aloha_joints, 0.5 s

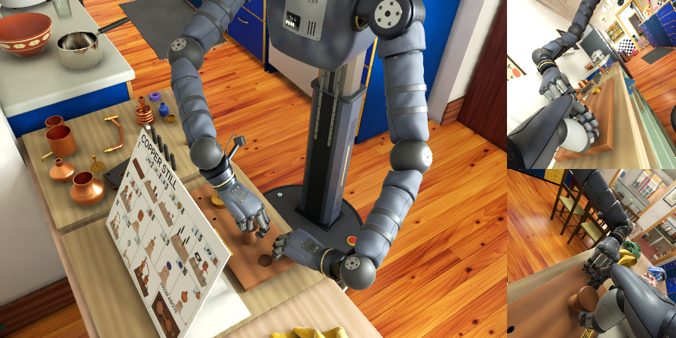R joints 66 -4 -90 53 98 -51 -51, 510 163 893, -1 -1 -100, -12 99 0, 50, tips 15 14 124, 24 80 125, 6 80 125, -10 40 66, -22 39 60. L joints 23 32 -13 54 101 -92 -106, 478 265 842, 1 -50 -87, 0 87 -50, 2, tips 15 -40 122, 21 -56 125, 4 -56 126, -12 -57 122, -27 -59 109. Torso joints 795. Base. Camera 1017 637 1758, -53 -48 -70, -67 74 0
[0.409, 0.558, -0.230, 0.950, 1.765, -1.614, -1.844, 0.02, 0.015, -0.040, 0.122, 0.021, -0.056, 0.125, 0.004, -0.056, 0.126, -0.012, -0.057, 0.122, -0.027, -0.059, 0.109, 1.150, -0.063, -1.562, 0.926, 1.714, -0.892, -0.886, 0.53, 0.015, 0.014, 0.124, 0.024, 0.080, 0.125, 0.006, 0.080, 0.125, -0.010, 0.040, 0.066, -0.022, 0.039, 0.060, 0.795, 0.000, 0.000, 0.000]

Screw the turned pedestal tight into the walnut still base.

[0.419, 0.544, -0.240, 0.904, 1.753, -1.612, -1.873, 0.28, 0.013, -0.015, 0.127, 0.021, -0.056, 0.125, 0.004, -0.056, 0.126, -0.013, -0.057, 0.122, -0.027, -0.059, 0.109, 1.140, -0.181, -1.481, 0.673, 1.818, -1.101, -1.294, 0.52, 0.015, 0.014, 0.124, 0.024, 0.080, 0.125, 0.006, 0.080, 0.125, -0.010, 0.041, 0.066, -0.022, 0.039, 0.060, 0.794, 0.000, 0.000, 0.000]
